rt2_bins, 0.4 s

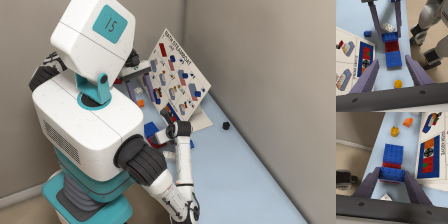R 377 24 68, 16 58 -80, 97 -26 0, 63. L 410 149 154, -15 -54 -83, -97 26 0, 69. Base. Camera -416 -739 1433, 50 45 -74, 69 -72 2

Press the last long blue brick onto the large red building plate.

0 133 148 114 128 128 128 150 128 128 128 128 128 128 118 128 128 128
